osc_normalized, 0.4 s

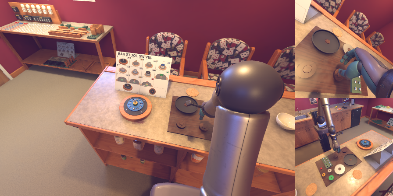R 556 -38 109, 2 -3 -100, 97 -22 2, 22, tips 15 28 125, 24 66 126, 6 66 125, -10 40 66, -22 39 60. Base. Camera 20 171 774, 67 15 -73, 22 -98 0

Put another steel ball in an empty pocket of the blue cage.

[-0.006, -0.602, -0.031, 0.042, 0.007, -0.463, 0.54, 0.000, 0.000, 0.000, 0.000, 0.000, 0.000, 0.000, 0.000, 0.000, 0.000, 0.000, 0.000, 0.000, 0.000, 0.000, 0.000, 0.000, 0.000]
